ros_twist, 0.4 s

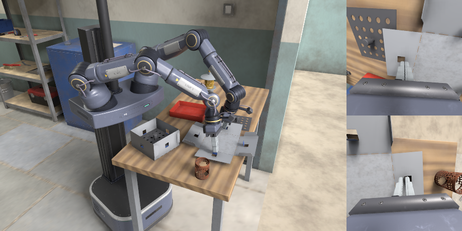R 624 84 32, 29 -15 -95, 38 -89 26, 6. L 537 275 33, -30 16 -94, 38 -88 -27, 1. Base. Camera 1173 -699 742, -63 60 -49, 70 71 -3

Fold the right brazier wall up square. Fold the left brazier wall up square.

right_twist: {linear: {x: 0.002, y: 0.001, z: 0.001}, angular: {x: -0.01, y: 0.00, z: 0.00}}
right_gripper: {position: 0.020}
left_twist: {linear: {x: 0.000, y: 0.000, z: 0.000}, angular: {x: 0.00, y: 0.00, z: 0.00}}
left_gripper: {position: 0.020}
cmd_vel: {linear: {x: 0.000, y: 0.000}, angular: {z: 0.000}}
